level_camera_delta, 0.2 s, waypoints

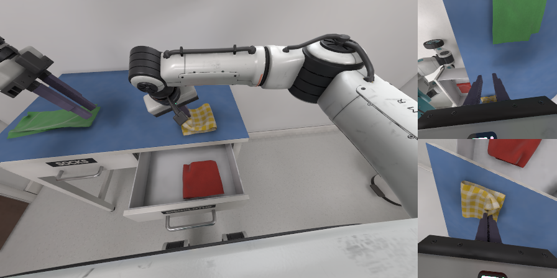R -82 346 389, 11 85 51, -92 28 -27, 3. L -370 286 339, 42 91 8, -20 0 98, 30. Base. Head -7 52. Camera 1146, 0 78 62, 100 0 0

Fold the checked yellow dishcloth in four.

R500503500499501497501 L500500500 B500500500 E501500
